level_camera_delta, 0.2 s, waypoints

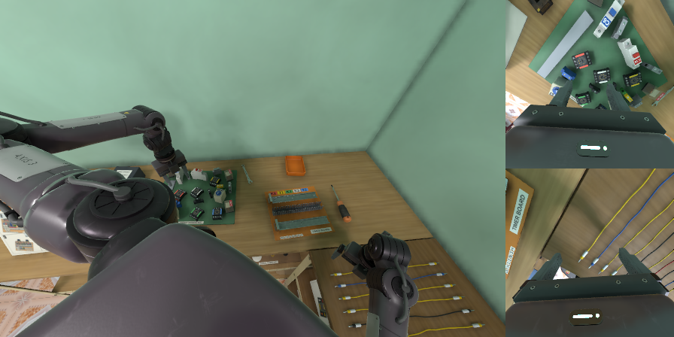R 335 653 127, 0 100 0, 73 0 -68, 110. L -317 563 447, 0 100 0, 74 0 67, 65. Base. Head 43 48. Camera 713, 0 75 67, 100 0 0

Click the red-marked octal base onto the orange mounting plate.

R501500500500500500500 L470529500501469501500 B501500499 E499500
